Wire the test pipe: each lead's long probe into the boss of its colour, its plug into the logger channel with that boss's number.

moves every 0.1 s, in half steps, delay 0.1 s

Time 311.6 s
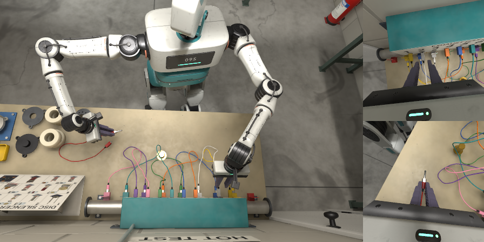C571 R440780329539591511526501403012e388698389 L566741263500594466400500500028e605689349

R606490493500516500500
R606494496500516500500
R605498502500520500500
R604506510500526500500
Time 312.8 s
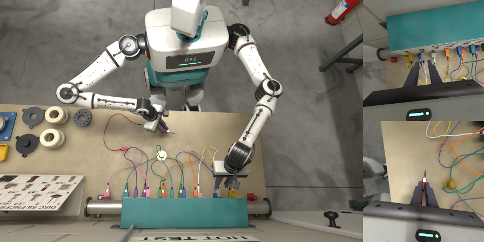C571 R511789336537592484461500408012e412720347 L566741263500594466400500500028e605689349

R584520511500538497500e603560440
R570518502500538497500
R559518495500538497500
R555516493500536497500
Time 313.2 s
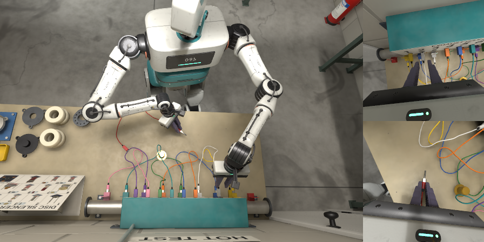C571 R525793337533591475439500421012e428730338 L566741263500594466400500500028e605689349

R554516491499536498500
R549514492499534498500
R545514493499530498500
R537520492499524498500
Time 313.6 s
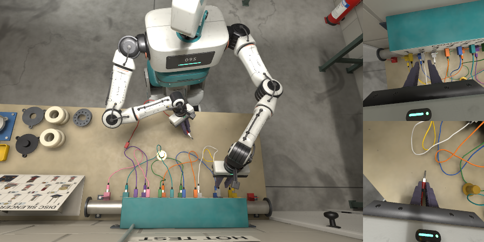C571 R537797335526591467421500439012e446740335 L566741263500594466400500500028e605689349

R527526492500514500500
R517524492500506500500
R511520494
R506514498
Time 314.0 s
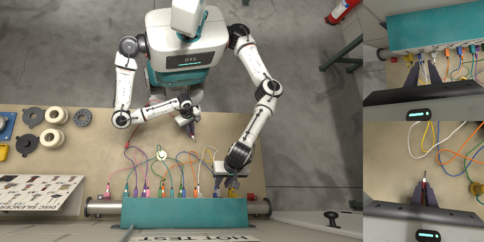C571 R542802333522591464415500447012e455744336 L566741263500594466400500500028e605689349

R502508499
R502504499
Re499494496
hold
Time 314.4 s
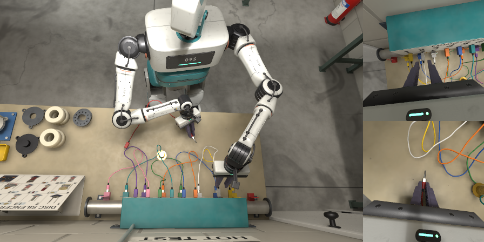C571 R543804333522591464415500447012e456745337 L566741263500594466400500500028e605689349

hold
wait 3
R500500500500500500517
hold
hold
